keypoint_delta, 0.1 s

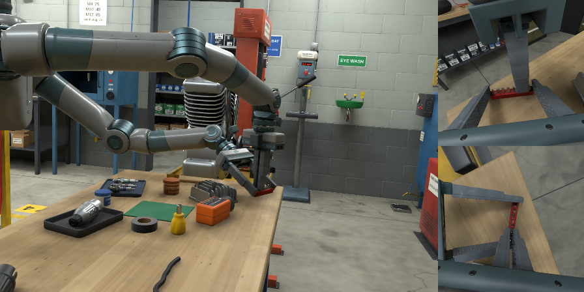R 143 318 1243, -2 100 -3, 72 -1 -70, 6. L 158 332 1260, 63 50 -59, -69 0 -73, 89. Base. Camera 352, 1 16 99, 100 -6 0

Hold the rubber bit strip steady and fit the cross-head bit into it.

R500508500489501510509501490 L500500500507499507493499492 B500500500
